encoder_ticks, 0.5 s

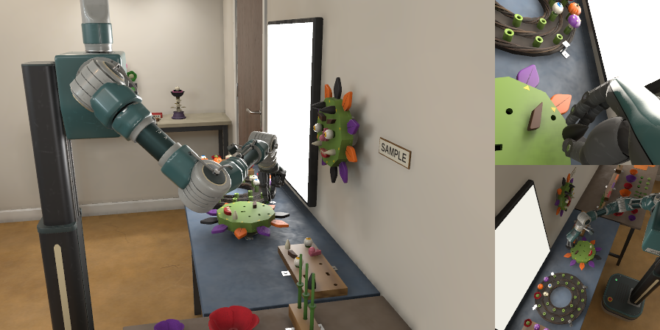R joints 44 25 -60 94 53 -61 -5, 525 56 116, -1 -1 -100, 50 86 -1, 15, tips 15 33 125, 24 62 126, 6 63 125, -10 42 57, -22 41 51. Torso joints 803. Base. Camera 197 -1295 626, 18 94 -28, 98 -19 -1
2552,2328,1366,3113,2647,1350,1987,15,15,33,125,24,62,126,6,63,125,-10,42,57,-22,41,51,803,0,0,2048

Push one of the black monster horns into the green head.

2543,2285,1349,3096,2605,1356,2015,0,16,44,122,22,54,123,6,59,124,-10,43,56,-22,42,51,803,0,0,2048
